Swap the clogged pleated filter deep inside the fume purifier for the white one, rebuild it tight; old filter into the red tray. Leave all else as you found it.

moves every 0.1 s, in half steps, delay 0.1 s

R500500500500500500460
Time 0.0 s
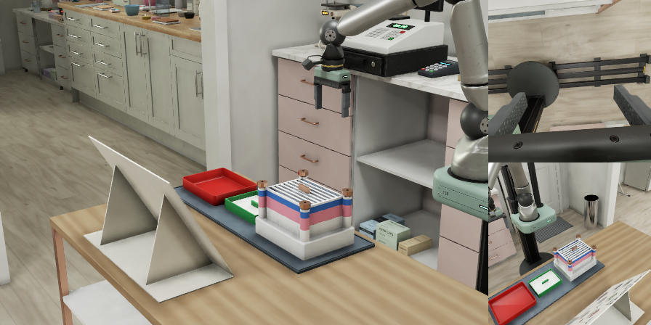C519 R560641758500600500443500582110e640549734

R496502486500512500460
R489504465500530500460
R480508440500552500460
R472510421500570500468
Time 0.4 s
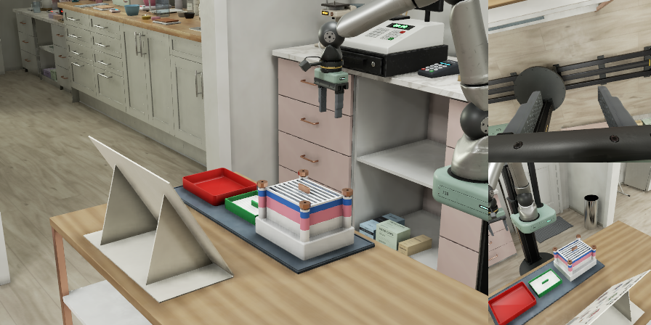C519 R558642753500600500457500590056e640549733

R469510409500580500500
R469510405500584500500
R468512407500584500500
R468512407500584500500
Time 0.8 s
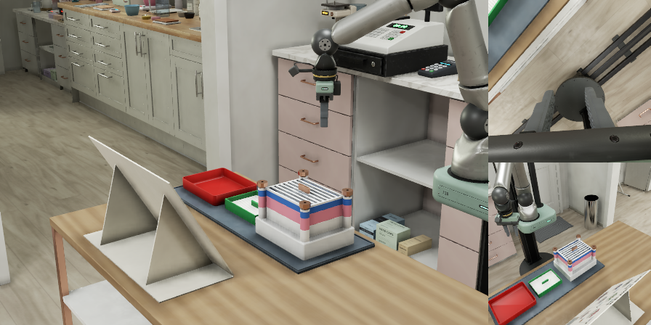C519 R552644733500600500516500599038e636551728

R468510407500584500500
R469510405499584502500
R469512405499584502500
R470512408500584500500
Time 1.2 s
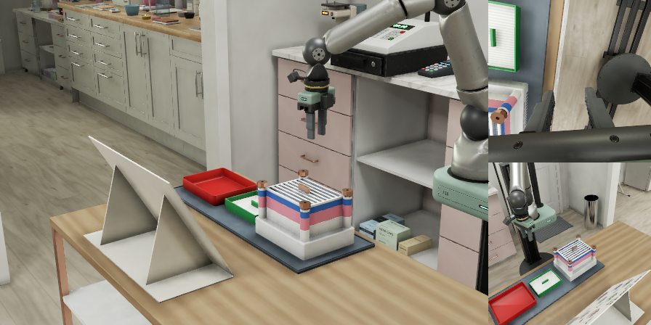C519 R545647712500600501571500570038e629554719

R470512408500584500500
R468512407499584502500
R468510409499584502500
R471510412500582500500
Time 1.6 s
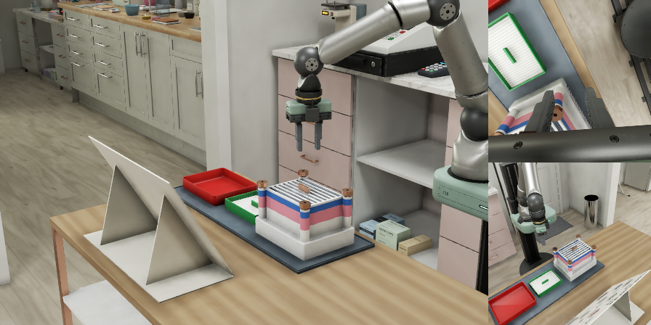C519 R538649691500600501599500514038e622559708

R476510422500570500500
R482508441499552502500
R488504466499532502500
R496502488
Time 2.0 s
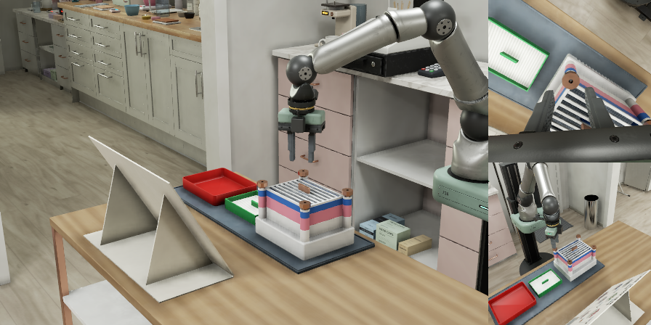C519 R533651676500600501594500467038e617566697

hold
hold
R501502503
R505514510500498500500
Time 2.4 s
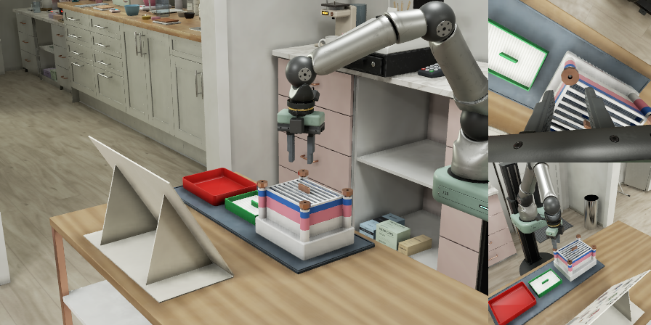C519 R533651676500600500594500465038e617567695

R509528516500496500500
R508532515
R505530510500498500500
R503528505
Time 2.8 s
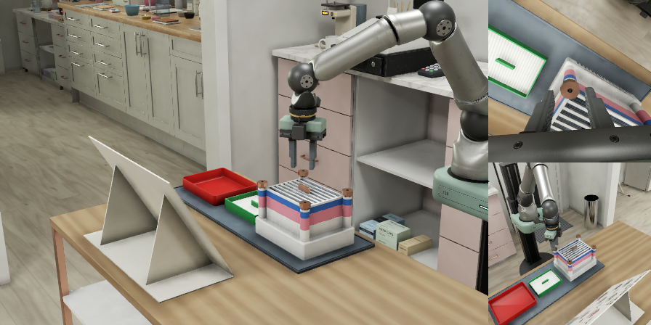C519 R534657679500600500594500467038e617567696

R502526501
R500516500
hold
R500500500
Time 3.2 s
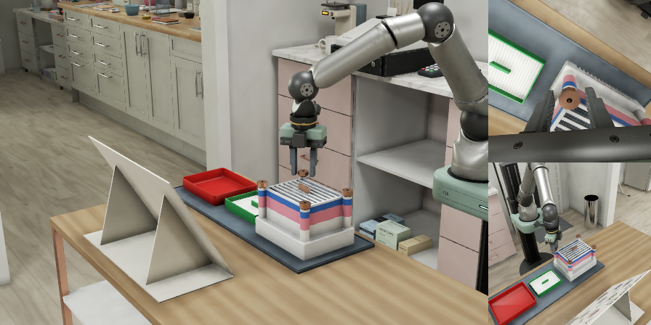C519 R534661679500600500594500467038e616568695

hold
R500500500500500500462
hold
hold
hold
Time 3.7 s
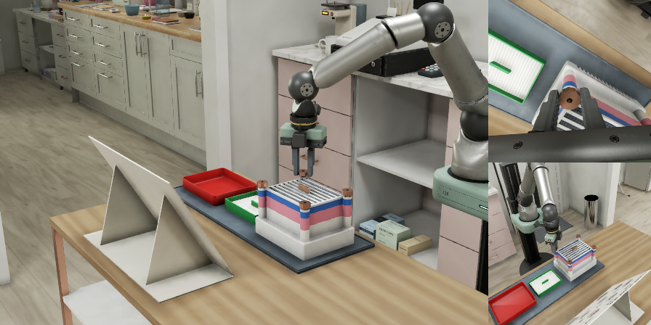C519 R534661679500600500594500467026e616568695

R500498500500492500500
R500500500500452500500
R500500500498408499500
R500500500498388499500
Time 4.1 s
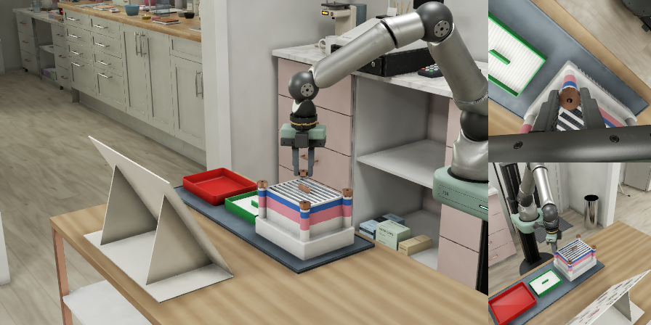C519 R534661679500600501600500491025e615567696

R500500500500386500500
R500500500500386500500
R500500500500386500500
R500500500500386500500
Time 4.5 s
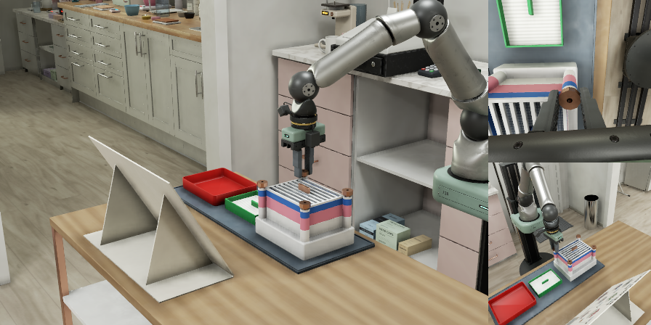C519 R534661679500600500571500570025e613566702

R500500500501386498500
R500500500501386498500
R500500500500386500500
R500500500500388500500
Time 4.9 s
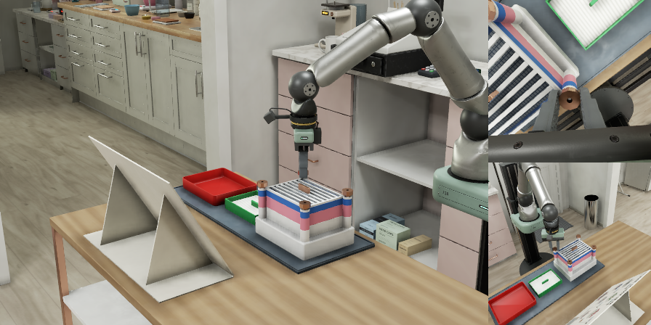C519 R534661679500600500492500600025e611565708

R502500501500386500500
R502500501500386500500
R502500501501386498500
R500500500501386498500
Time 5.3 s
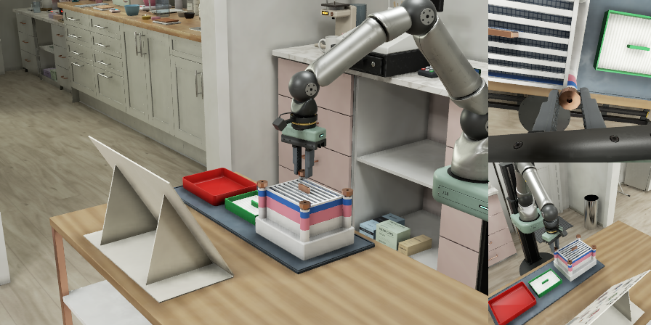C519 R534661679499600500419500559025e609565713

R500500500500386500500
R500500500500386500500
R500500500500388500500
R500500500498388499500
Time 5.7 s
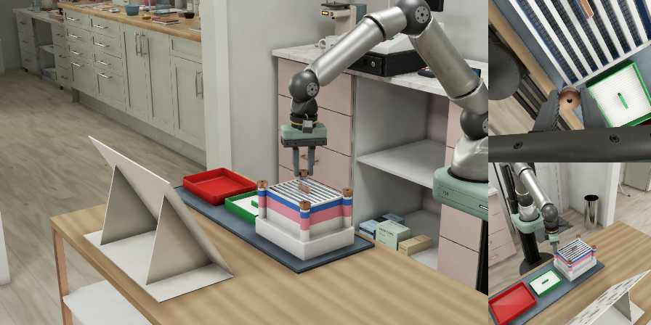C519 R534661679500600500403500476025e607566719

R500500500498386499500
R500498500500386500500
R500498500500386500500
R500496500500386500500
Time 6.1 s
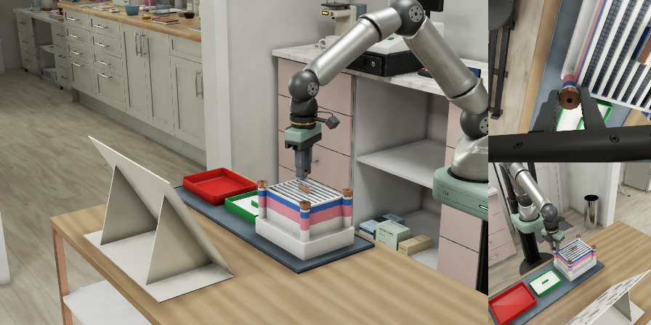C519 R534661679500600500455500411025e604567724

R500496500500394500500
R500494500500434500500
R500494500500478500500
hold
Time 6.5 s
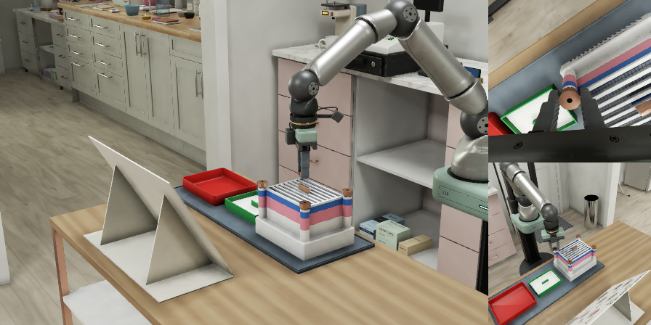C519 R534661679500600500515500401025e601569729

R500494500500500500500
R500494500500508500510
R500496500500548500508
R500502500500592500500
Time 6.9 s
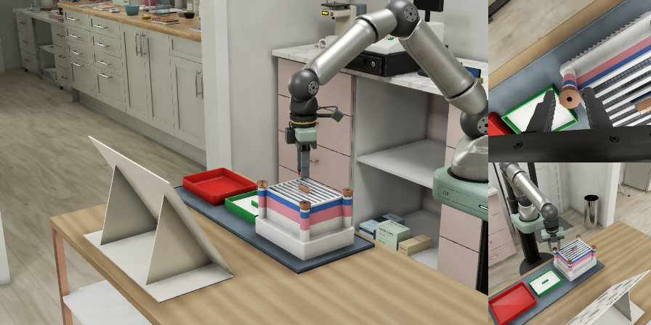C519 R534660679500600500508500400035e602569729

R500506500500610500500
R502504501500614500500
R500500500500614500500
R500500500501614498500
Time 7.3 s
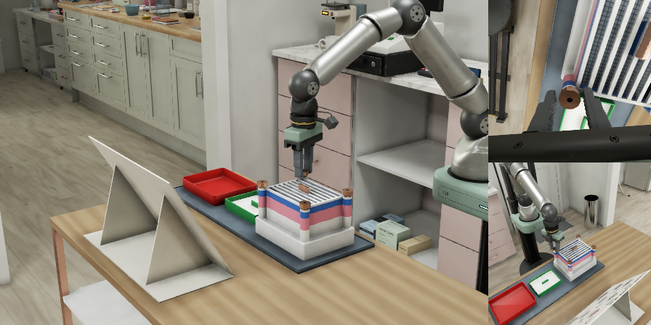C519 R534661679500600500432500427033e604567724

R500500500501614498500
R500500500500612500500
R500500500502612501500
R500500500502614501500
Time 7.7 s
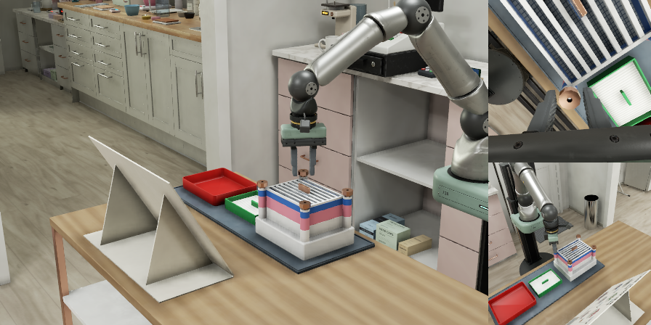C519 R534661679500600500400500504033e607566718

R500500500500614500500
R500500500500614500500
R500500500500614500500
R500500500500614500500
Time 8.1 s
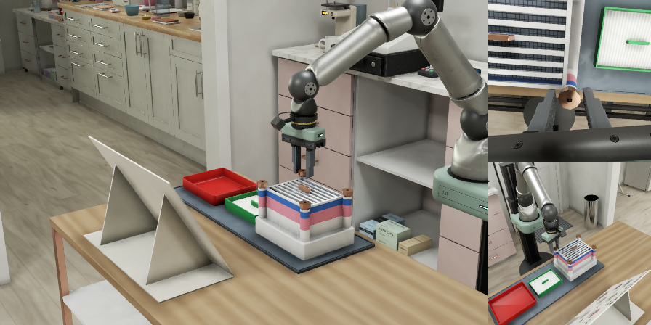C519 R534661679500600500438500579033e610565712

R499500502500614500500
R500500500500614500500
R501500498500614500500
R500500500500614500500
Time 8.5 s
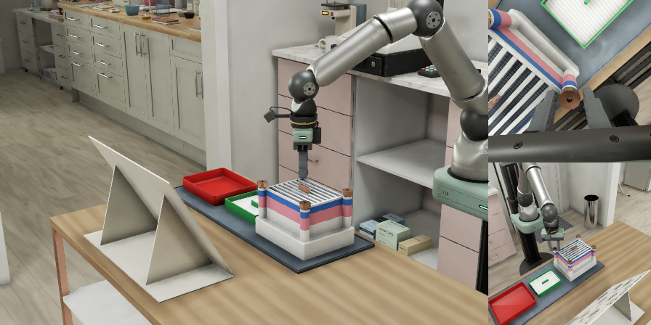C519 R534661679500600500521500598033e612565707

R500502500500612500500
R500500500500612500500e506504481
R500500500500614500500
R499500502500614500500
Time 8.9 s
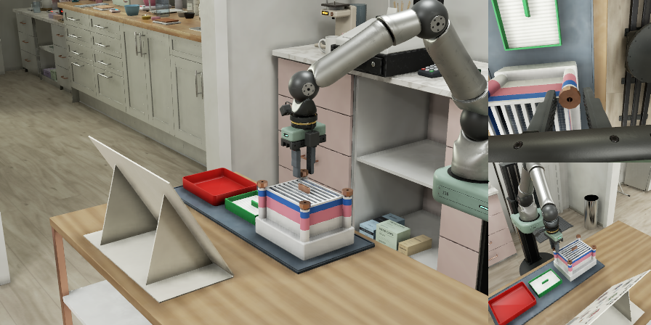C519 R534661679500600500588500548033e614566702

R500500500500614500500
R500500500500614500500
R500500500500614500500
R501500498500606500500
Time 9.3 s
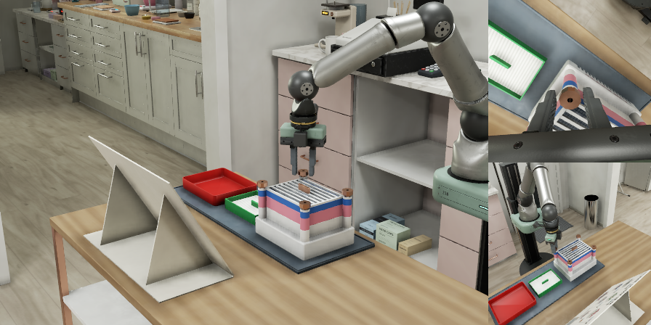C519 R534661679500600500593500464033e616567696

R500500500500564500500
R500500500500514500467
R500500500500456500500
R500500500500408500500
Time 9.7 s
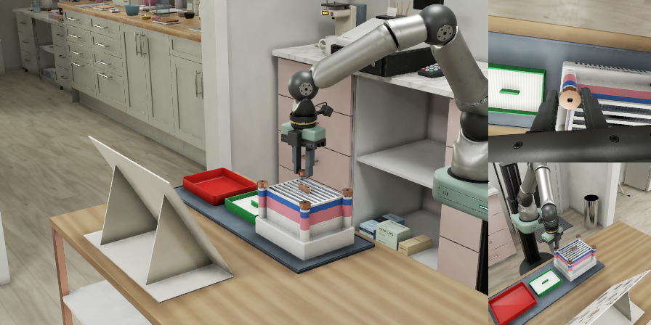C519 R534661679500600500576500435025e617569692

R500500500500388500500
R500500500500386500500
R500500500500386500500
R500500500500386500500
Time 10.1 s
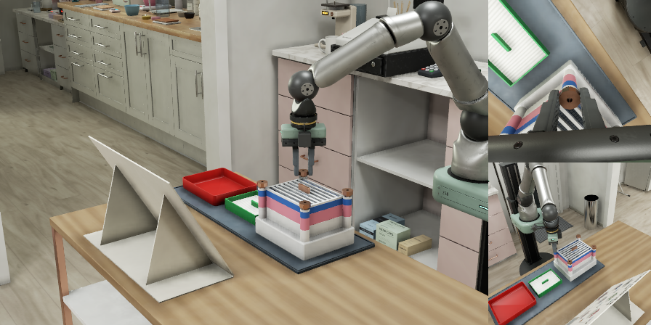C519 R534661679500600500599500513025e615567698

R500500500500386500500
R500500500500386500500
R500500500500386500500
R500500500498388499500
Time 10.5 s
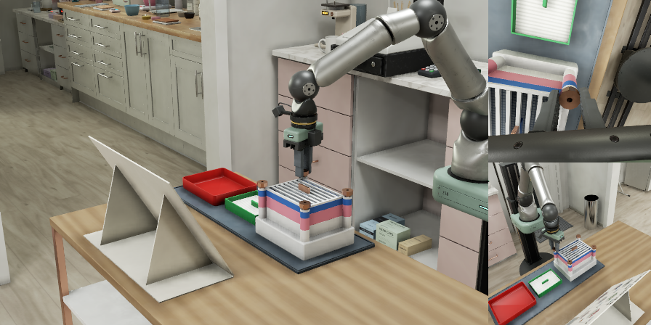C519 R534661679499600500554500584025e613566704

R500500500501386498500
R500500500500386500500
R500500500500386500500
R500500500500386500500
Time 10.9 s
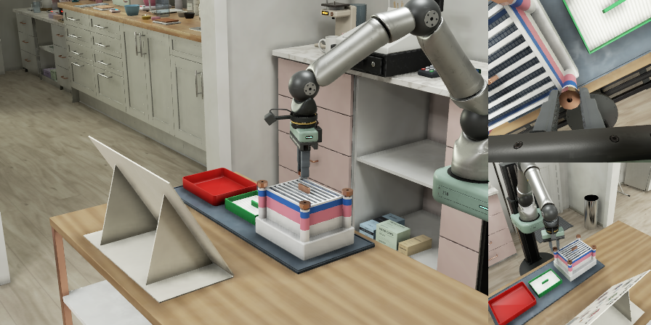C519 R534661679500600500471500596024e611565709

R500500500500386500500
R500500500500388500500
R500500500500386500500
R500500500500386500500
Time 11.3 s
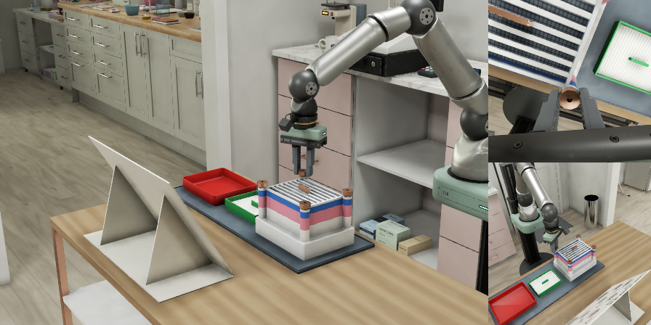C519 R534661679500600500408500540024e609566714

R500500500500386500500
R500500500500386500500
R500500500500386500500
R500500500500386500500
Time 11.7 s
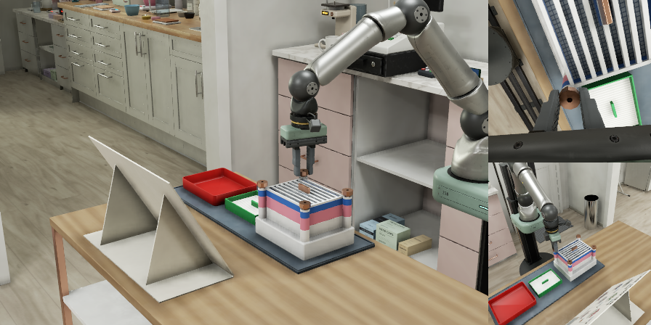C519 R534661679500600500410500456024e606566720

R500500500500386500500
R500500500500386500500
R500498500500386500500
R500496500500394500500
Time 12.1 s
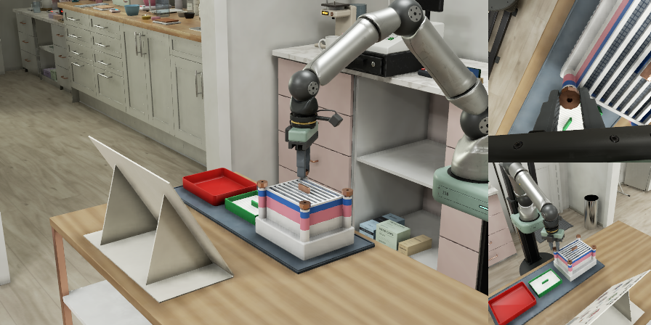C519 R534661679500600500476500403024e604568726

R500496500500436500500
R500496500500478500500
hold
hold
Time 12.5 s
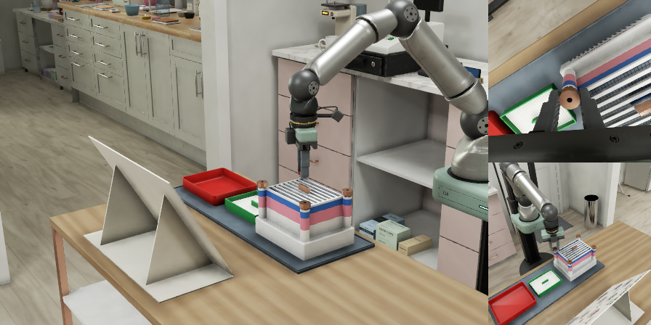C519 R534661679500600500516500401024e602569729

R500498500500548500510
R500500500500596500509
R500500500500612500500
R500502500500612500500
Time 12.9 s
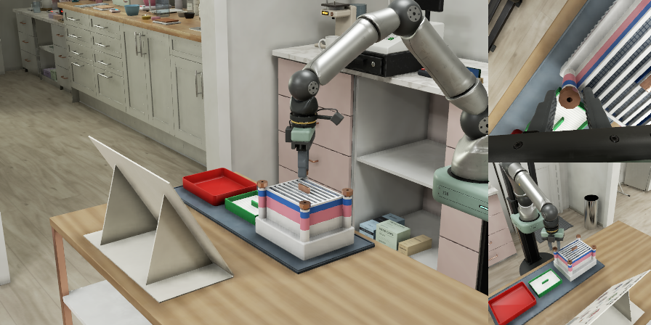C519 R534661679500600500470500405033e603568727

R500500500500614500500
R502500501501614498500
R500500500501612498500
R500500500500612500500
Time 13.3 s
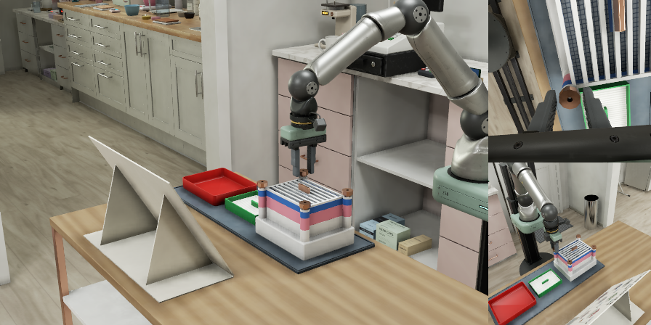C519 R534661679500600500408500461033e606566721

R500500500500614500500
R500500500500614500500e508496482
R501502498500612500500
R500502500502612501500
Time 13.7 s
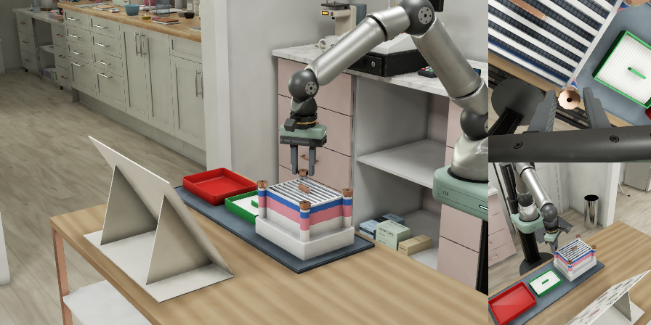C519 R534661679500600500410500544033e608566716

R500500500502614501500
R500500500500614500500
R500500500500614500500
R500500500500612500500
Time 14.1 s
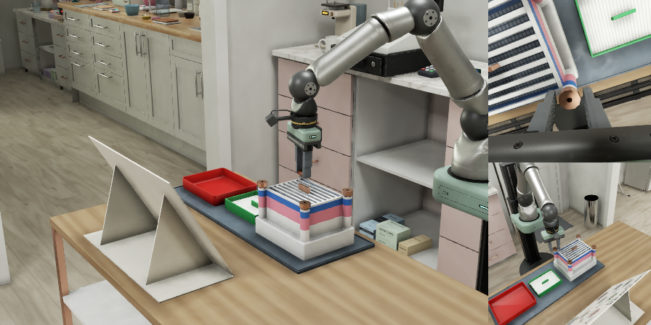C519 R534661679500600500476500597033e611565710

R500500500500612500500
R500500500500614500500
R500500500500614500500
R500500500500614500500
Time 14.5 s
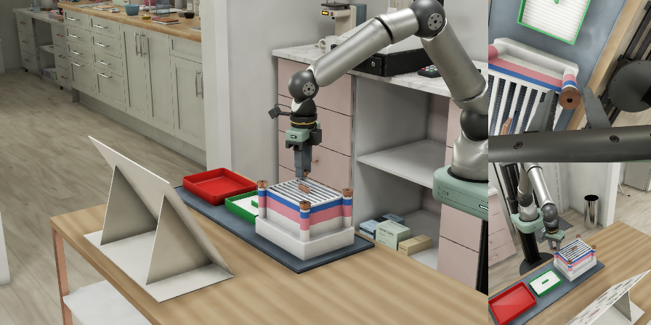C519 R534661679500600500558500581033e613566705

R500500500500612500500
R500500500500612500500
R500500500500612500500
R500500500500614500500
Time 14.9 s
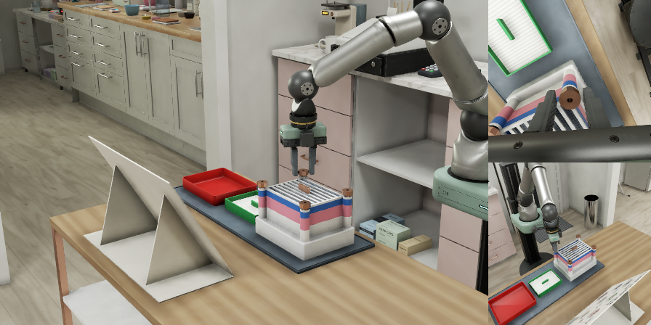C519 R534661679500600500600500509033e615567699

R500500500502614501500
R500500500502604501500
R500500500500564500500
R500500500500516500467
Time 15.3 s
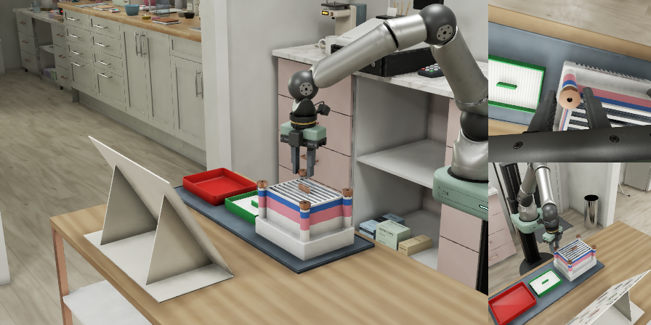C519 R534661679500600500577500436033e617568693

R500500500500456500500
R500500500500408500500
R500500500500390500500
R500500500500386500500
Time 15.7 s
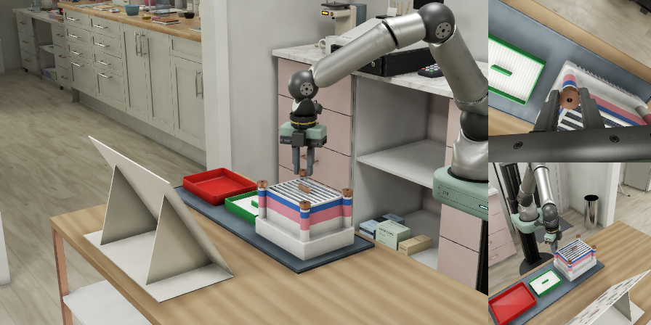C519 R534661679500600500596500472024e616568695

R500500500498386499500
R500500500498386499500
R500500500498386499500
R500500500500388500500
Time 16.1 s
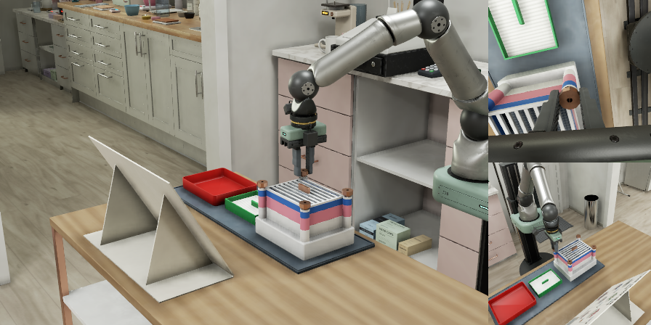C519 R534661679500600500583500555024e614566701

R500500500500388500500
R500500500500386500500
R500500500500386500500
R500500500500386500500
